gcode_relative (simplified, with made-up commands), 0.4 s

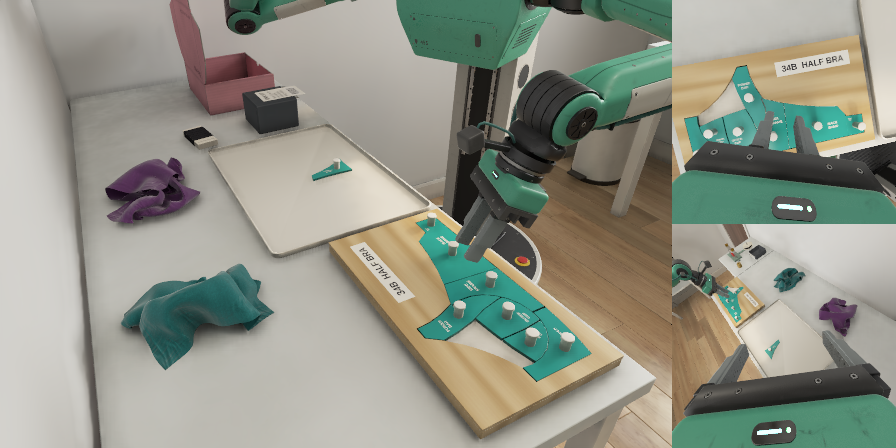R 501 -206 382, 60 49 -64, 59 -81 -7, 110. L 697 379 90, 30 -27 -92, -68 -73 -1, 30. Base. Camera 1219 616 501, -60 -57 -56, -67 74 -3

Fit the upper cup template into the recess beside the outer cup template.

T2 G91 G1 X-36.0 Y-84.4 Z0.5 A-0.1 B0.3 C-3.8 S30.3
